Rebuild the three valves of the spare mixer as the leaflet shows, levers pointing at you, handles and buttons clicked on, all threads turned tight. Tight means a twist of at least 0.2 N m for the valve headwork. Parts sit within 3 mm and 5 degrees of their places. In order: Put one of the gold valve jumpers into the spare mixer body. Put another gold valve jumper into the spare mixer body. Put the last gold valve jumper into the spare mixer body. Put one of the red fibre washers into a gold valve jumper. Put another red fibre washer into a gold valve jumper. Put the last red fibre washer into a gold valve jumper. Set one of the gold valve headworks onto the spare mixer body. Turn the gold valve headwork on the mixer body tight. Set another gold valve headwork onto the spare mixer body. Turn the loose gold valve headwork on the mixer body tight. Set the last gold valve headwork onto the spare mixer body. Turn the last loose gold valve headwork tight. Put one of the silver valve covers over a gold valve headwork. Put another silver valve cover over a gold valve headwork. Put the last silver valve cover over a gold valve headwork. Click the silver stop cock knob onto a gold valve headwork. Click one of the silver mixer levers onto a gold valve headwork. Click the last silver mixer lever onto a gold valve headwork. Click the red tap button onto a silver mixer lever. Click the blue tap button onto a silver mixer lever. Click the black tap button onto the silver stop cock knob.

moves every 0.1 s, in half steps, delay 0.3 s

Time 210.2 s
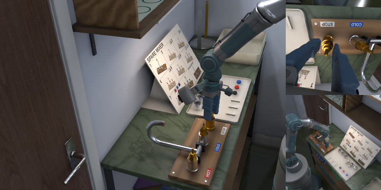C533 R553709521496600495444493417038e617580494

R521498506500380500500
R521498508500380500500
R519496512500380500500
R514496516500378500500
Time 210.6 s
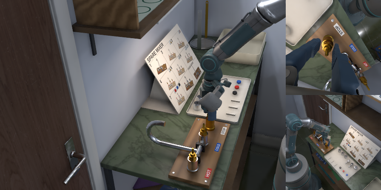C533 R556709521502600493525493403038e617580494

R511498519500378500500
R506498519501378498500
R500498518501380498500
R494498517500382500500
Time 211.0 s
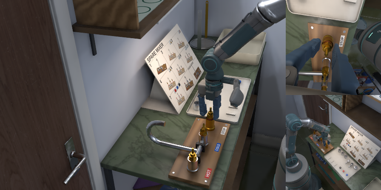C533 R559709523506600497589493454038e618580494

R493498510500412500500
R495498502502458501500
R497498496502490501500
hold
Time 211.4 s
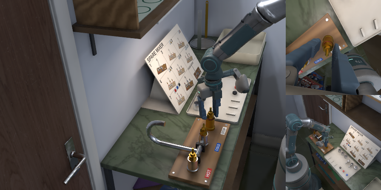C533 R559709527507600502593493535038e617580494

hold
R501498498500502500462
hold
hold
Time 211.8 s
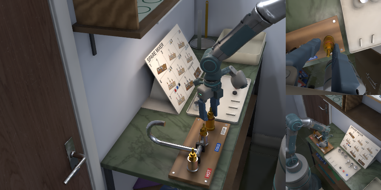C533 R558709527506600504585493553038e616580494

hold
hold
hold
hold
hold
